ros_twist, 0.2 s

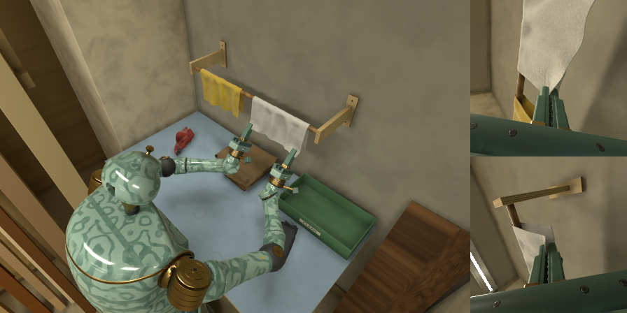R 686 -121 368, 67 0 74, 74 -2 -67, 2. L 683 117 372, 67 0 74, 74 2 -67, 2. Base. Camera -45 -548 1158, 49 52 -70, 71 -70 -2

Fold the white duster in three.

right_twist: {linear: {x: 0.000, y: 0.000, z: 0.000}, angular: {x: 0.00, y: 0.00, z: 0.00}}
right_gripper: {position: 0.000}
left_twist: {linear: {x: 0.000, y: 0.000, z: 0.000}, angular: {x: 0.00, y: 0.00, z: 0.00}}
left_gripper: {position: 0.000}
cmd_vel: {linear: {x: 0.000, y: 0.000}, angular: {z: 0.00}}
